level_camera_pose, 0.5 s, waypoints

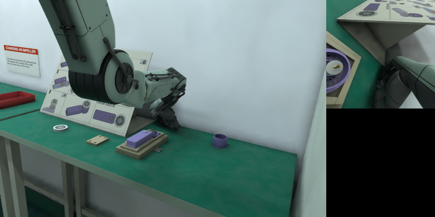R 42 366 943, 40 87 30, -60 0 80, 26, tips 21 25 129, 22 88 130, 7 52 90, -13 49 79. Camera 368, 2 30 95, 100 -5 0
R511591486540587530440500580026t500500500i500500500m500500500r500500500

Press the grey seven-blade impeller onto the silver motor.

R511592486540587530440500580017t501505500i500493500r500500499
